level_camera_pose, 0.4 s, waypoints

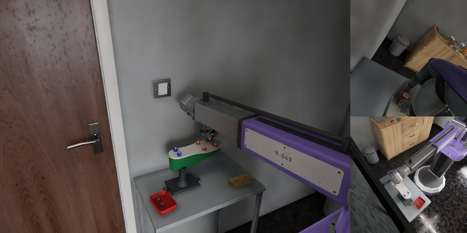R 158 547 963, 0 100 0, 98 0 18, 1, tips 13 32 122, 16 64 122, 7 32 71, -8 28 65, -17 31 57. Base. Camera 755, -1 41 91, 100 2 0
R539637491500600500598500518001t500500500i500500500m500500500r500500500l500500500 B500500500

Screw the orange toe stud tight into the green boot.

R540637491500600500598500518013t501492500i499507501m500501508r500501506l499500507
